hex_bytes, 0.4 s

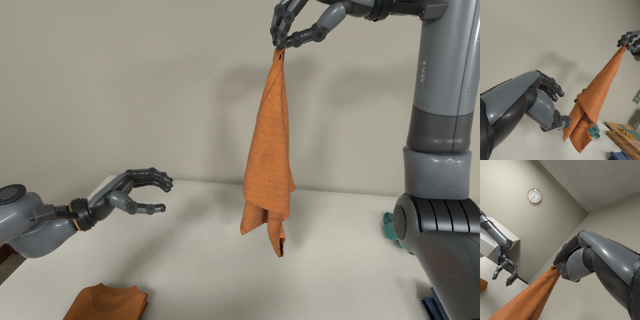R 75 49 436, -64 76 11, -76 -65 5, 0, tips 14 48 119, 24 52 123, 6 58 124, -13 51 121. L -167 335 382, 97 25 4, -5 33 -94, 44, tips 17 -17 124, 26 -77 125, 6 -77 125, -15 -77 121. Base. Head -4 33. Camera 1473, 0 54 84, 100 0 0

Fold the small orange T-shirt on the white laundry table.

8657F37AD88B89F5C3FFF8008008008008008008008008008008008007C685484A83E95C7158AC800800800800800800800800800800800800800800800800800
